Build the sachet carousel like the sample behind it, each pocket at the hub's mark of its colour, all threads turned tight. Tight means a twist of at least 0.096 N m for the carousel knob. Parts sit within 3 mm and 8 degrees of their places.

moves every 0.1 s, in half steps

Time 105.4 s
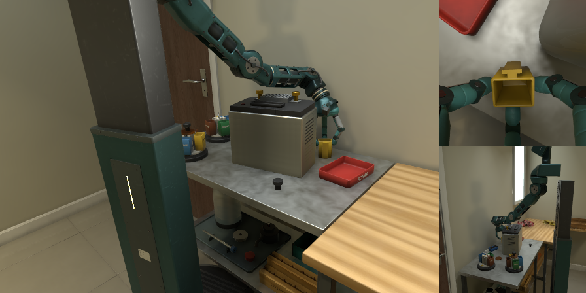C522 R591606507500599484432511572037t500467653i529517652m488507649e521531504

Rm507496496
Ri484491494m505497497
Rm504498498
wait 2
R500490500
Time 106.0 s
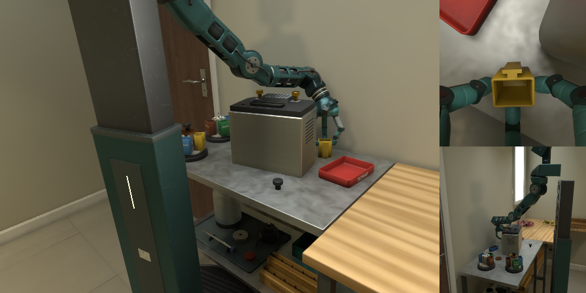C522 R591606507500599484432511572036t500468652i529517652m490506649e521531504

R499480502
R496472507506494502500
R491468516510486506500
R486472525515478508500
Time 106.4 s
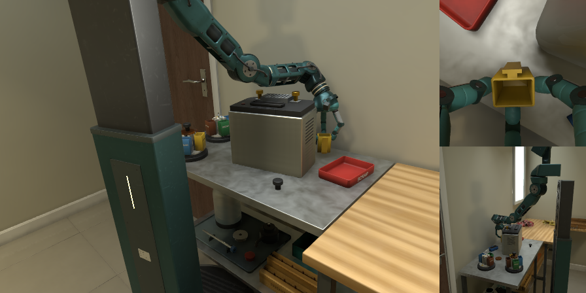C522 R590601509498599488428507569036t500468652i529517652m490506649e518534502

R481478531519474509500
R477486536523472510500
R476488540523470510500
R474488541523470507500i485490495
